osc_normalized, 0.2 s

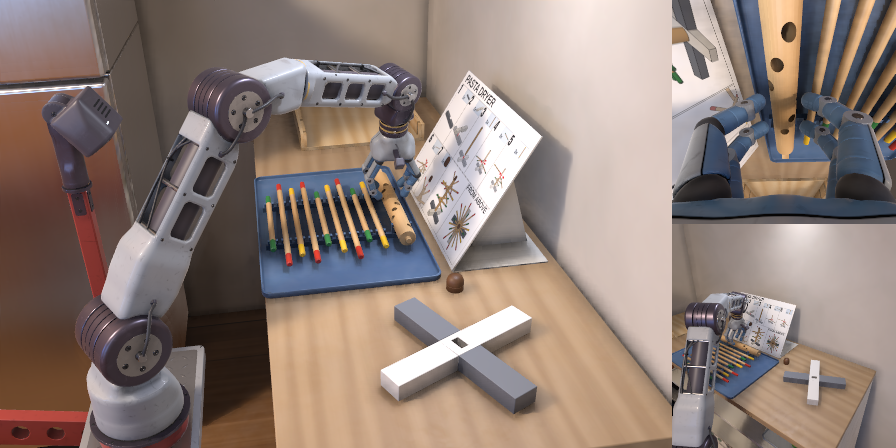R 841 384 62, -1 22 -97, -100 0 0, 39, tips 18 -28 146, 18 27 146, -18 27 146, -18 -27 146. Camera 568 -958 722, 10 87 -48, 99 -13 -4

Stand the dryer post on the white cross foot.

[-0.003, -0.001, -0.094, 0.000, 0.000, 0.000, 0.37, 0.000, 0.000, 0.000, 0.000, 0.000, 0.000, 0.000, 0.000, 0.000, 0.000, 0.000, 0.000]
